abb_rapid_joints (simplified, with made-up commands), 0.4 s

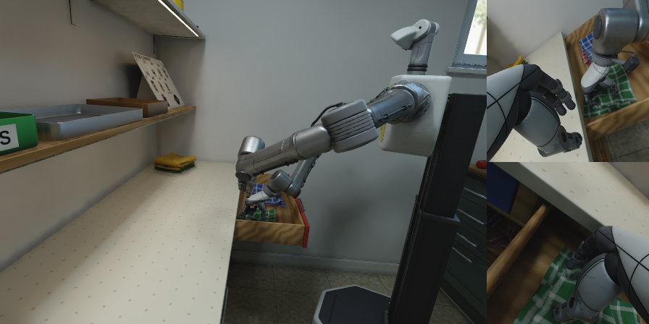R joints 59 -6 -105 53 23 -46 93, 589 211 727, -1 0 -100, 94 34 -1, 37, tips 13 14 134, 16 88 135, 7 47 80, -11 43 71. L joints 31 79 -59 90 -51 35 107, 551 373 933, 6 -9 -99, -54 84 -11, 36, tips 14 -25 134, 25 -77 136, 6 -77 135, -11 -77 131. Torso joints 822. Base. Camera 141 1264 1313, 43 -87 -26, -89 -46 7
T_ROB_R: MoveAbsJ [59.2,-5.5,-105.2,53.1,23.1,-46.2,93.3], v10, fine, tool0;
T_ROB_R: g_MoveTo 37.4;
T_ROB_R: Set_thumb [12.5,13.7,134.1];
T_ROB_R: Set_index [16.4,87.6,135.4];
T_ROB_R: Set_middle [6.5,47.1,80.0];
T_ROB_R: Set_ring [-10.7,43.0,71.3];
T_ROB_L: MoveAbsJ [30.7,78.9,-58.6,90.3,-50.6,34.8,107.2], v10, fine, tool0;
T_ROB_L: g_MoveTo 35.9;
T_ROB_L: Set_thumb [14.3,-24.8,134.1];
T_ROB_L: Set_index [25.2,-76.7,135.5];
T_ROB_L: Set_middle [6.3,-77.1,135.3];
T_ROB_L: Set_ring [-11.4,-77.4,131.3];
Set_torso [821.9];
Set_base [0.0,0.0,0.0];

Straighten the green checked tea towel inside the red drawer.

T_ROB_R: MoveAbsJ [58.2,-7.6,-107.6,48.2,23.4,-43.1,94.2], v50, fine, tool0;
T_ROB_R: g_MoveTo 37.7;
T_ROB_R: Set_thumb [12.3,13.6,134.1];
T_ROB_R: Set_index [16.4,87.7,135.4];
T_ROB_R: Set_middle [6.6,46.6,80.2];
T_ROB_R: Set_ring [-10.5,43.0,72.0];
T_ROB_L: g_MoveTo 36.1;
T_ROB_L: Set_thumb [14.8,-24.5,134.1];
T_ROB_L: Set_index [25.1,-77.4,136.0];
T_ROB_L: Set_middle [6.5,-77.7,134.9];
T_ROB_L: Set_ring [-11.3,-77.3,131.8];
Set_base [0.1,0.0,0.0];
